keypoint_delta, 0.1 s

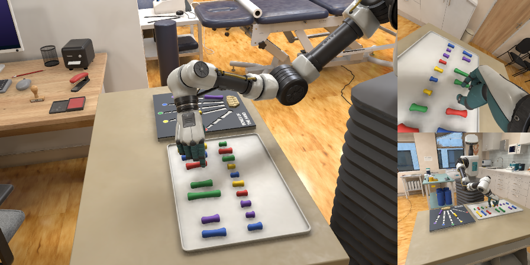R -22 597 836, 15 99 -1, -1 -1 -100, 10, tips 15 29 124, 16 65 125, 6 43 74, -10 40 66, -21 39 59. Base. Camera 1458, -3 52 85, 100 6 0

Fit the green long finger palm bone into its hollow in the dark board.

R505504438489500498490501507t500500500i500500500m500500500r500500500l500500500 B500500500
